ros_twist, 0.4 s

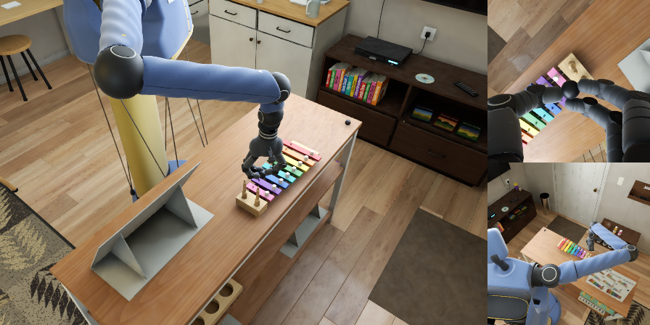R 603 -554 185, -6 -2 -100, -95 -31 6, 10, tips 0 -19 158, 15 21 161, -15 5 159. Base. Camera 700 -1465 1131, -13 71 -70, 98 18 1

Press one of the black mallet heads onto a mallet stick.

twist: {linear: {x: -0.020, y: -0.033, z: -0.040}, angular: {x: -0.01, y: 0.00, z: 0.00}}
gripper: {position: 0.000}
thumb: {thumb_x: 0.000, thumb_y: 0.000, thumb_z: 0.000}
index: {index_x: 0.000, index_y: 0.000, index_z: -0.002}
middle: {middle_x: 0.000, middle_y: 0.000, middle_z: 0.000}
cmd_vel: {linear: {x: 0.000, y: 0.000}, angular: {z: 0.000}}
